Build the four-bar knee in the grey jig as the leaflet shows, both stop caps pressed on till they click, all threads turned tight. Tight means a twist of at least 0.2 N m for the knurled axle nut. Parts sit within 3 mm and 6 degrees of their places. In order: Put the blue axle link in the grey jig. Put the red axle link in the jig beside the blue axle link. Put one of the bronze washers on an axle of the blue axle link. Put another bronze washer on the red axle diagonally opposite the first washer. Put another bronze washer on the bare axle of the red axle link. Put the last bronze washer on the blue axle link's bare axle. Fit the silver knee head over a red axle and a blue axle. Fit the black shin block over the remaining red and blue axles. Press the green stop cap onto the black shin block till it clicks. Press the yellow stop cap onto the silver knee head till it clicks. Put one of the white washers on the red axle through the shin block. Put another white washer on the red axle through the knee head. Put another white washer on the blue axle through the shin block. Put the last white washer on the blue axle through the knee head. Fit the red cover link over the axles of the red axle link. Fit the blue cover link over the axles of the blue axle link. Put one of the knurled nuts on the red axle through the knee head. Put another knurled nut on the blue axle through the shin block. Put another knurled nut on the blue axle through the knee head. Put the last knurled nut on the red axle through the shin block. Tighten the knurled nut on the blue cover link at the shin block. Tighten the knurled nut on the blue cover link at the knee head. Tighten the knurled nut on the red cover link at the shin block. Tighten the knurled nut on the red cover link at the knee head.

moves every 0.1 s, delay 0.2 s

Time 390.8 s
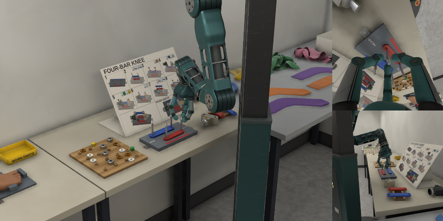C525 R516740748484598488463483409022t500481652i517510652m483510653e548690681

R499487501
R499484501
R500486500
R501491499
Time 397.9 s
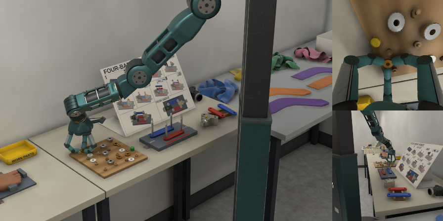C525 R418760711500600500493500400019t500483636i516509636m485509636e476674702

Rt500502498i496498497m503498497
Rm503498498
hold
Ri497498499
hold
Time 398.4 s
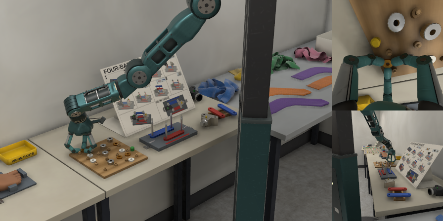C525 R418760711500600500493500400018t500483636i515509636m486508635e476674702

hold
R500498500
R500494500
R500489500
R501485501i497498498
R504478503i497498498
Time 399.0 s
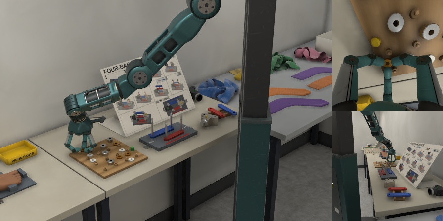C525 R418759711500600500493500400017t500483636i515509636m486508636e477675702

R511474506500501500500i497498498
R526476513500504500500i497498498m502498499
R541480521500506500500
R551485526500505500500
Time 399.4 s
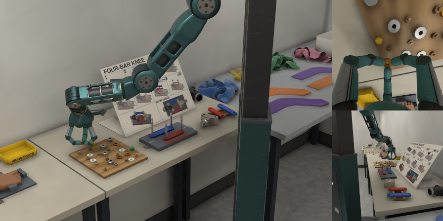C525 R420750713500600500492500400017t500483636i515509636m486508636e483680703

R555488528500504500500
R555491528500503499500
R555491528500502499500
R554491528500503499500
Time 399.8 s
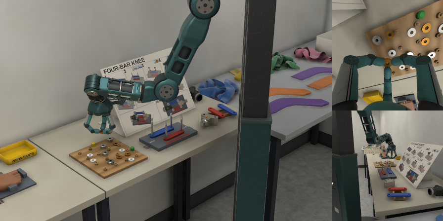C525 R440743722499600500485500401017t500483636i515509636m486508636e503691708

R554491528500506499500i497497498m502498498
R554491528501508499500i497497498m502498498
R554491527501510500500i497497498m502498498
R554491527500511500500i497497498m502498499
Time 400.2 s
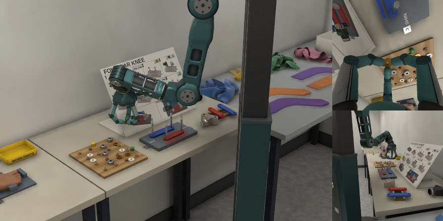C525 R463739734500600499480499402017t500483636i515509636m486508636e524696711

R554490527500513499500i498497498m502498499
R551491527501516499500i498497498m502498499
R548493525501519499500i498497498m502498499
R540496521501517499500i498497498m502498498
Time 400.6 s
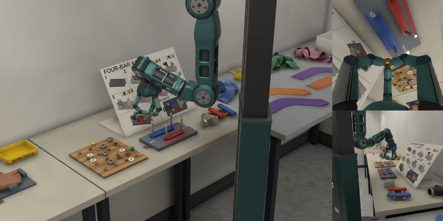C525 R486735746499600499464499407017t500483636i515509636m486508636e540696707

R531499516501513499500i498497498m502498498
R517501510501507499500i498497498m502498498
R505501504500503499500i498497498m501498499
Ri498497498m501498499
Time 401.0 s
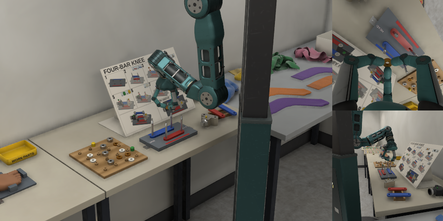C525 R504733754499600500443499418017t500483636i515509636m486508636e544696702

R499500500i498497498m501498499
R500501500i498497498m501498499
R500506500i498497498m501498499
R500511500i498497498m501497499
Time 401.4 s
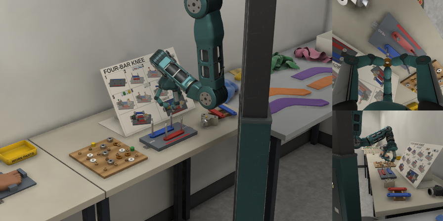C525 R505733755500600500441500419017t500483636i515509636m486508636e544696701

R500512500i498497498m501497499
R499511500i498497498m501497498
R499509500i498497498m501497498
R500507500i498497498m501497498
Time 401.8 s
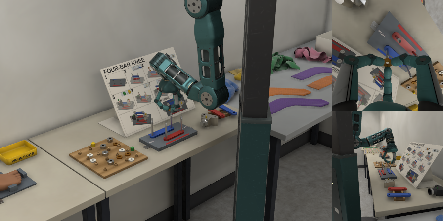C525 R505737755500600500441500419017t500483636i515509636m486508636e544696701

R500506500i498497498m501497499
R500507500i498497498m501497499
R500508500i498497498m501497499
R500509500i498497498m501497499
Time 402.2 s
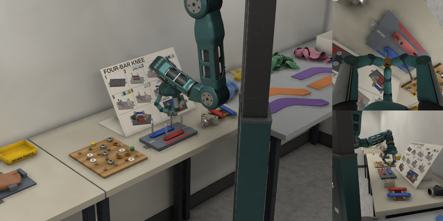C525 R505740755500600500441500419017t500483636i515509636m486508636e545695700

R500510500t500502499i499497498m501498499
R500511500i499498499m500498500
R500514500i499498499m500498499
R500516500t500501500i499498499m500498499
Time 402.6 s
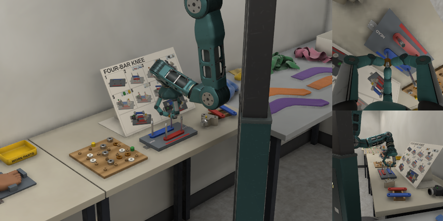C525 R505744755500600500441500419017t500483636i515509636m486508636e545695700

R500518500i499498499m500498499
R500518500i499498499m500498499
R500515500i499498499m500498499
R500512500i499498499m500498499
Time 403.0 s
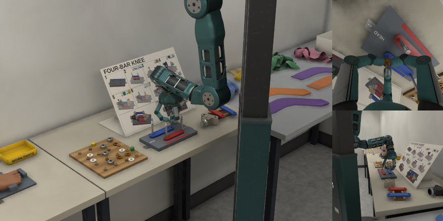C525 R505751755500600500441500419017t500483636i515509636m486508636e546695700

R500508500i499498499m500498500
R500504500i499498499m500498500
Rt500502499i499498499m501498500
R500501500i498498499m501498499
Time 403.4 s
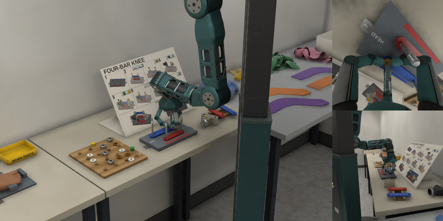C525 R505756755500600500441500419017t500483636i515509636m486508635e546695700

Ri498498499m501498499
Ri498497499m501498499
Ri499498499m501498499
R500501500500499500500t500501500i500499500m500499500
Rt500499500i501500500m499500500
R500501500500499500500t500498500i501501500m499501500
Rt500497500i502501500m498501500
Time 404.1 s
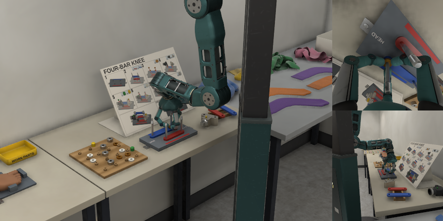C525 R505756756500600500442500419017t500483636i515509636m486508636e546695699

R500500500t500497500i503502500m497502500
R500498500500501500500t500496500i503502500m496502500
R500493500
R498488500500500500500
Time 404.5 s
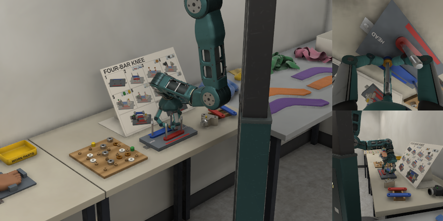C525 R505756756500600500442500418022t500481636i517510636m484509636e546695699

R492481500499494500500
R483475498499487499500t500499501
R471471489499480499500
R464470478498475499500m499500500
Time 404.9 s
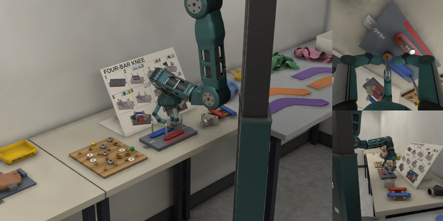C525 R503750755500600499446499416027t500478636i519511636m481511636e546695700

R464474465499475500500
R469480453499477501500
R477487444500477501500
R484494440500475501500
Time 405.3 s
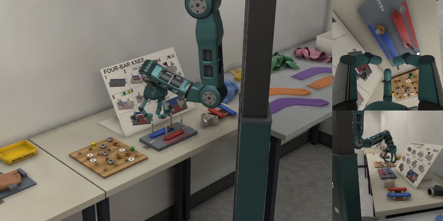C525 R490739747502600499474499403028t500477637i519511636m481511636e544696705

R491501438499472501500
R498505438499470501500
R505507438499469501500
R509508438499469500500
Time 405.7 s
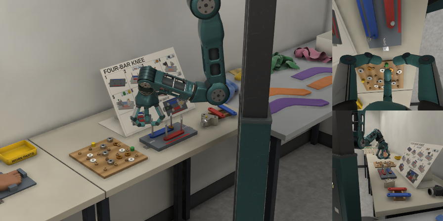C525 R483736719501600500516500401029t500477637i519511636m480511636e547696711

R512508438499468500500
R513508438498468500500
R515508439498468500500
R516507439499467500500
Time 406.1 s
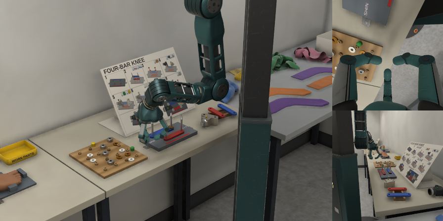C525 R486739693500600501559501419029t500477637i519511636m480511636e546695719

R517506439499467500500
R517506439499467499500
R517506439499467499500
R517505439499467499500
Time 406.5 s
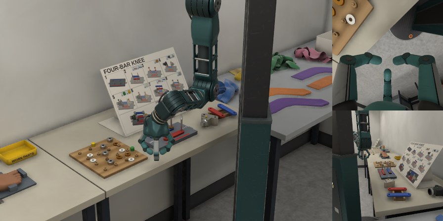C525 R493742667499600501589501455029t500477637i519511636m480511636e538696718

R517505439499467499500
R517505438499466500500
R517506439499467500500
R516506439499467499500
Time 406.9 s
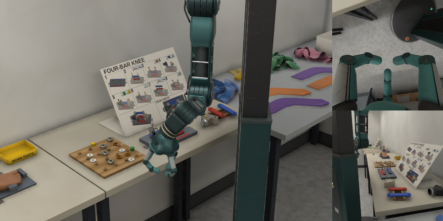C525 R500744641500600501600500502029t500477637i519511636m480511636e533697706

R516505439499467499500
R516505441499468499500
R514504447499471500500
R512503456498476500500
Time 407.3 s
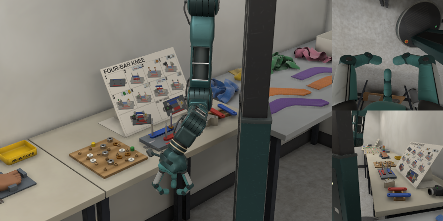C525 R507746616500600501587500549029t500477637i519511636m480511636e531694691

R507502474498486499500
hold
hold
hold
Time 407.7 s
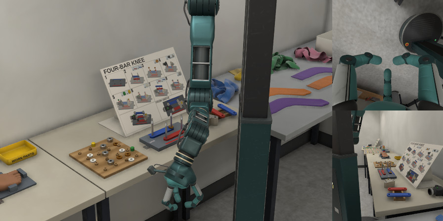C525 R511747600500600501570500571029t500477637i519511636m480511636e531691679

R499500500500500500500
B500500499
B498500494
B494500484
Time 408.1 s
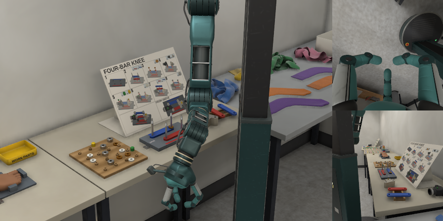C525 R511747600500600500570500571029t500477637i519511636m480511636e530691679

B490500471
R501500501 B486501460
R501500501 B483501450
B479501442
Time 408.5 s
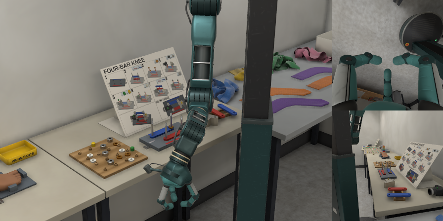C525 R508747602500600500573500568029t500477637i519511636m480511636e531691679

R500500500 B476501434
B474502428
R500500500 B473502423
B472502421
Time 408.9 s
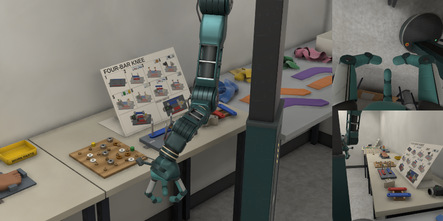C525 R499747611500600500585500553029t500477637i519511636m480511636e535691682

B472502421
B473502422
B473502424
B475502429
